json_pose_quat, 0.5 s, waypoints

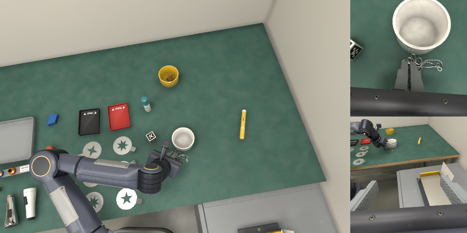R 443 -31 245, -4 93 -36, 100 6 4, 110. L 234 547 16, 22 50 -84, 91 -41 0, 2. Camera 294 357 880, -6 37 -93, 100 2 -5
{"right": {"position": [0.443, -0.031, 0.245], "rotation": [0.402, -0.558, -0.606, -0.400], "gripper": 0.110}, "left": {"position": [0.234, 0.547, 0.016], "rotation": [0.154, -0.807, -0.519, -0.238], "gripper": 0.002}}

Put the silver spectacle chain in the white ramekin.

{"right": {"position": [0.443, -0.030, 0.245]}, "left": {"position": [0.233, 0.548, 0.030], "rotation": [0.155, -0.807, -0.519, -0.237], "gripper": 0.000}}
